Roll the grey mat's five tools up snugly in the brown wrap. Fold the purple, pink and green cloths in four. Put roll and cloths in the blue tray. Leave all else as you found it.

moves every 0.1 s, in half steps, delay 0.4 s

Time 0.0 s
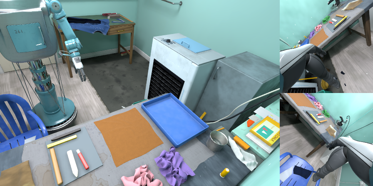C540 R302665419500600500563500422096t515488623i521606624m504606625e221633465 L405671495500600500437500578096t515512623i521394624m504394625e375650580

hold
B502503500
B508512500
B515524500
B521535500
B527543501
B531549501
B532551500
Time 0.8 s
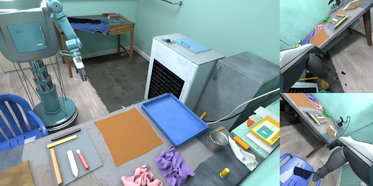C540 R305665419500600500563500422096t515488623i521606624m504606625e223633465 L409671495501600500437500578096t515512623i521394624m504394625e378650580

B532551500
B530548501
B526542501
B521533500
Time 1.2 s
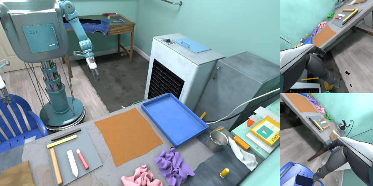C540 R326665422500600500563500423096t515488623i521606624m504606625e245633468 L429671498500600500437500578096t515512623i521394624m504394625e398650583

B515523500
B507511500
B504503500
B508500499
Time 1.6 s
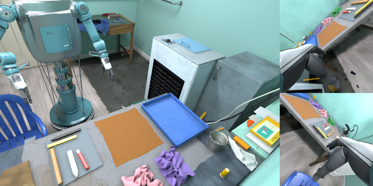C540 R353665425500600500563500423096t515488623i521606624m504606625e270633471 L456672501500600500437500577096t515512623i521394624m504394625e423650586

B517502497
B526504496
B535506495
B543508493
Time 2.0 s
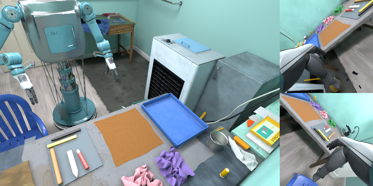C540 R359665425500600500563500423096t515488623i521606624m504606625e278633472 L462671502500600500437500578096t515512623i521394624m504394625e431650586

B549509492
B555509492
B559510491
B563511490
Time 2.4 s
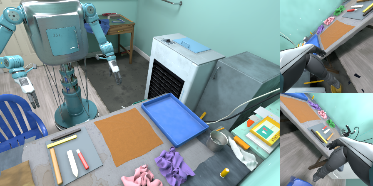C540 R366665417500600500562500422096t515488623i521606624m504606625e284633465 L470671491500600500438500578096t515512623i521394624m504394625e439650578

B566511490
B568511490
B568511490
B567510489
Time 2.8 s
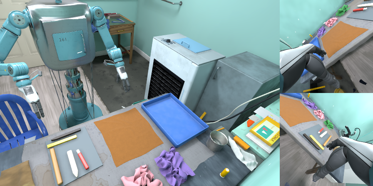C540 R381665399500600500560500420096t515488623i521606624m504606625e299633451 L487671471500600500440500580096t515512623i521394624m504394625e457650560

B565510490
B562510491
B558510491
B553509491
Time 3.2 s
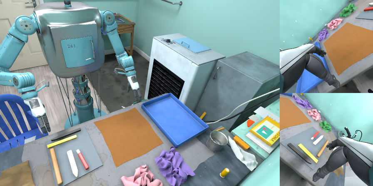C540 R398665378500600500558500418096t515488623i521606624m504606625e318633432 L507672446500600500443500582096t515512623i521394624m504394625e480650536

B547508493
B541507494
B533505495
B525504496
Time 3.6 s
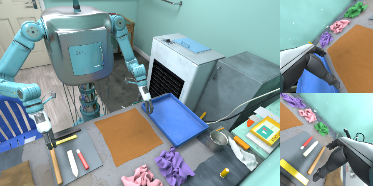C540 R413665358500600500555500417096t515488623i521606624m504606625e335633414 L523672423500600500445500584096t515512623i521394624m504394625e499650513

B516503497
B508501499
hold
hold
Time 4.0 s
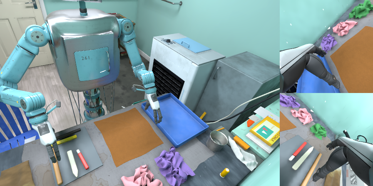C540 R422665345500600500554500416096t515488623i521606624m504606625e346633402 L534672409500600500447500584096t515512623i521394624m504394625e512650498

hold
hold
R504500500500492500500t500501500i500499500m500499500
R506500501500484500500t500506501i500494501m500493500
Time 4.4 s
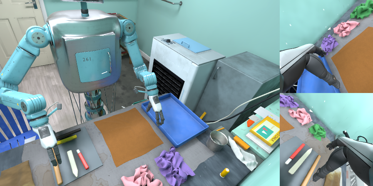C540 R424665343500600500553500415096t515488623i521606624m504606625e349633399 L535671406500600500447500585096t515512623i521394624m504394625e515650494

R510502503500476500500t500512501i500489501m500488500
R514504503500470500500t500515501i500486501m500488500
R516506504500466500500t500513500i500488500m500488500
R513508505500464500500t500512500i500489500m500488500
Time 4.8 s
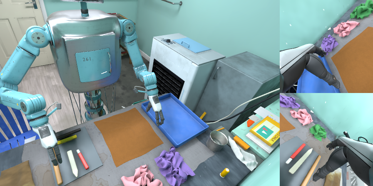C540 R424665343500600500557500418096t515489623i521604625m504606625e349633399 L535672406500600500447500585096t515512623i521394624m504394625e515650494

R511510504500464500500t500513500i500489500m500488500
R512514502500464500500t500513500i500489500m500488500
R514514503501464498500t500501500i500500499m500499500
R512514502501464498500t501510499i500494499m500496499
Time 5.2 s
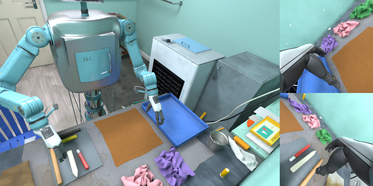C540 R427666344499600500571500430072t515504624i521590626m504592625e348631397 L535672406500600500447500585096t515512623i521394624m504394625e515650494

R511518504500464500500t500499500i500497500m500497500
R511518504500464500500t500503500i500495500m500495500
R510520503500464500500i500500501m500499500
R510522503500464500500t501517497i500490499m500496499
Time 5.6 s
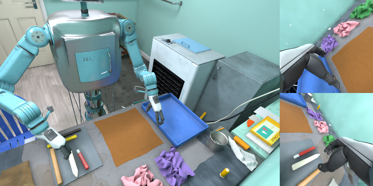C540 R430669345500600500589500454049t515516624i521580625m504580625e348629395 L535672406500600500447500585096t515512623i521394624m504394625e515650494

R510524503500464500500t500501500i500498500m500498500
R507524504500464500500t500508499i500494499m500496500
R507524504500464500500t499493501i500504500m500500501
R507526504500464500500
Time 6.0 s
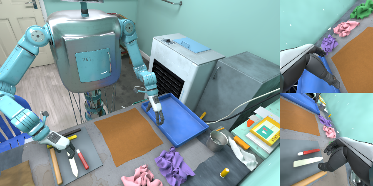C540 R432673346500600500598500479040t515520624i521575626m504576625e351628392 L535671406500600500447500585096t515512623i521394624m504394625e515650494

R507528504500464500500m500501500
R506526501500464500500
R505528503500464500500
R503528502500464500500
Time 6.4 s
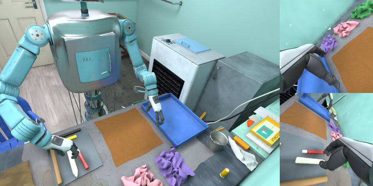C540 R434678346500600500600500505032t515525624i521571625m504573625e357629390 L535671406500600500447500585096t515512623i521394624m504394625e515650494

R503532502499466502500
R503534502499468502500
R502532501500474500500
R502524501500480500500
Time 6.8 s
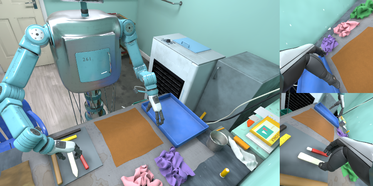C540 R435684347500600500595500531038t515521624i521574625m504573625e364630388 L535671406500600500447500585096t515512623i521394624m504394625e515650494

R502514501
R500506500
hold
hold
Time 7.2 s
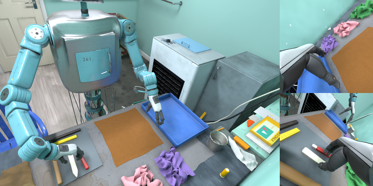C540 R435691347500600500586500551038t515521624i521574625m504573625e372630385 L535672406500600500447500585096t515512623i521394624m504394625e515650494

R500508500
R500516500
R499522502
R498522499
R500522500
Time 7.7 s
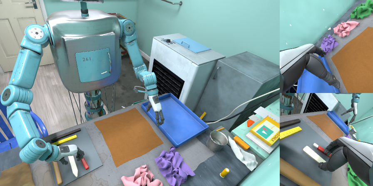C540 R435692347500600500585500553038t515521624i521574625m504573625e374630385 L535671406500600500447500585096t515512623i521394624m504394625e515650494

R500520500
hold
R499510502
Rm500503501
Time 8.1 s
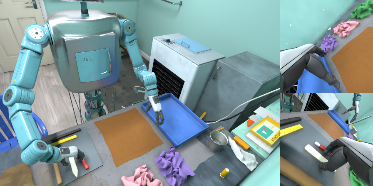C540 R435695347500600500585500553038t515521624i521574625m504573625e376631386 L535672406500600500447500585096t515512623i521394624m504394625e515650494

Rm500504501
Rt500503500i500498500m500500501
Rt500505500i500496500m500498501
Rt500505500m500497501
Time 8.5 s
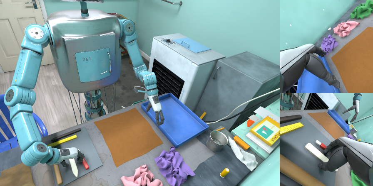C540 R435697347501600500585499553036t515521624i521573625m504571624e377631386 L535671406500600500447500585096t515512623i521394624m504394625e515650494

Rt500504500i500496500m500497501
Rt500504500i500497500m500497500
Rt500504500i500497500m500496500
Rt500504500i500497500m500497501
Rt500499500i500497500m500502501
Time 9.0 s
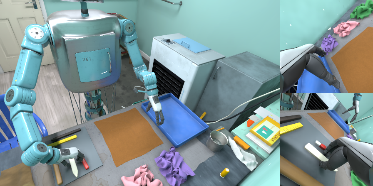C540 R436697347501600500585499553029t515525624i521570625m504568625e377631386 L535671406500600500447500585096t515512623i521394624m504394625e515650494

Ri500497501
Ri500496501
Ri500495500
Rt500504500i500497499m500501501
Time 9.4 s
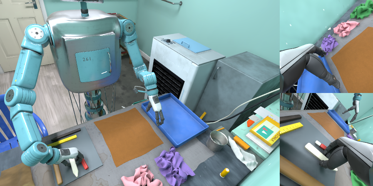C540 R436697347501600500585499553022t515528625i521566625m504564625e377631386 L535671406500600500447500585096t515512623i521394624m504394625e515650494

Rt501512498i500494498m500499500
Rt502519495i499490496m500497499
Rt502520494i499487496m500496499
Rt502520494i499486496m500495499
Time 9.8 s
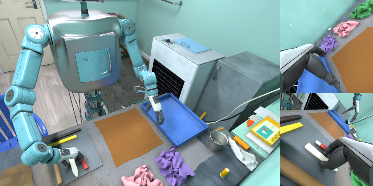C540 R436697347501600500585499553022t515526624i521563626m504564624e377631386 L535671406500600500447500585096t515512623i521394624m504394625e515650494

hold
Ri500486495
hold
hold
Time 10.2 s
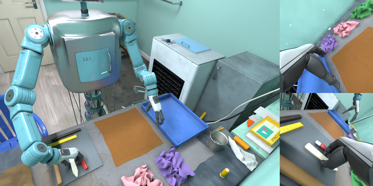C540 R435698347501600500585499553019t515529624i521562626m504563624e377631386 L535671406500600500447500585096t515512623i521394624m504394625e515650494

R497502501
R497494501
R497488501
R497480501
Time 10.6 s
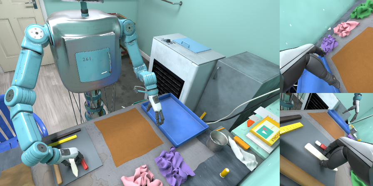C540 R436698347501600500585499553018t515529625i522562626m504562624e377631386 L535671406500600500447500585096t515512623i521394624m504394625e515650494

R499474502
R499470502
R501468503
R502470505
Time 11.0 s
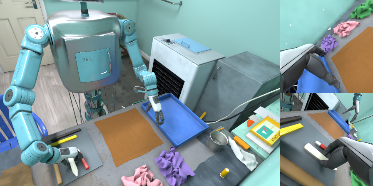C540 R435696347500600500585500553018t515529625i522561626m504563625e376631386 L535672406500600500447500585096t515512623i521394624m504394625e515650494

R503482504
hold
hold
hold
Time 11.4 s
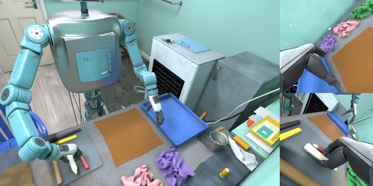C540 R435690348500600500585500553018t515529625i522561626m504563625e373630385 L535671406500600500447500585096t515512623i521394624m504394625e515650494

R510496510500508500500
R521492523500516500500
R532490537500526500500
R542490544500532500500
R546490549500536500500
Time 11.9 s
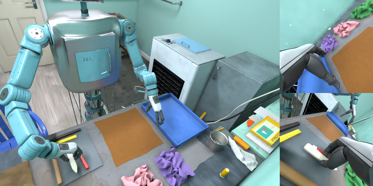C540 R435688348500600500585500553018t515529625i522561626m504563625e372629385 L535671406500600500447500585096t515512623i521394624m504394625e515650494

R546492549501538498500t503521493i498488496m500495498
R546494549501538498500
R548496550500538500500
R548496553500538500500
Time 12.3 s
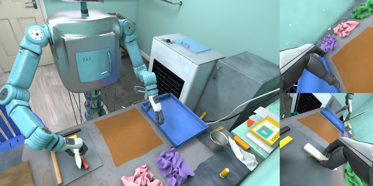C540 R442686355499600500593501538018t515529625i522561626m504563625e368632389 L535671406500600500447500585096t515512623i521394624m504394625e515650494

R549496551501538498500
R548498550501538498500
R548500550500538500500
R548500550500538500500
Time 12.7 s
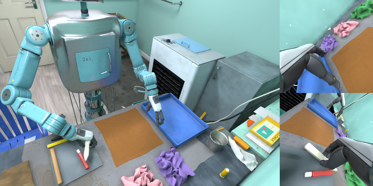C540 R451685365499600500599501511018t515529624i520562626m504563625e366637394 L535671406500600500447500585096t515512623i521394624m504394625e515650494

R547500547500538500500
R547502547500538500500
R547502547500538500500
R545504546500538500500
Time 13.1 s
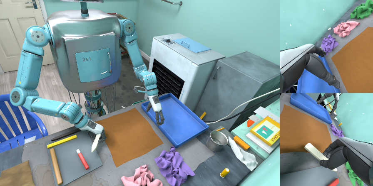C540 R461684374500600500599500487018t515529624i520562626m504563625e371644401 L535671406500600500447500585096t515512623i521394624m504394625e515650494

R545504546498538499500e553518541
R545506546498538499500e551506524
R546508544500536500500e553500516
R547510547500536500500e559502529
